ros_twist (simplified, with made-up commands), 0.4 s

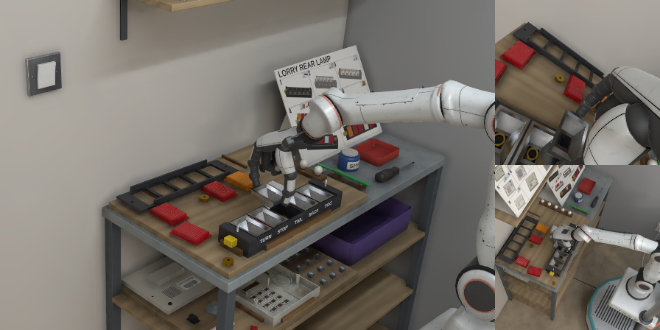R 625 81 112, 2 0 -100, 100 -1 2, 53, tips 21 14 177, 21 116 178, 9 62 97, -14 58 87, -31 57 78. Camera -462 1258 969, 63 -63 -45, -68 -73 7

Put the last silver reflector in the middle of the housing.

twist: {linear: {x: -0.058, y: -0.060, z: -0.016}, angular: {x: 0.01, y: -0.02, z: 0.20}}
gripper: {position: 0.039}
thumb: {thumb_x: 0.000, thumb_y: 0.000, thumb_z: 0.000}
index: {index_x: 0.000, index_y: 0.000, index_z: 0.000}
middle: {middle_x: 0.000, middle_y: 0.000, middle_z: 0.000}
ring: {ring_x: 0.000, ring_y: 0.000, ring_z: 0.000}
little: {little_x: 0.000, little_y: 0.000, little_z: 0.000}
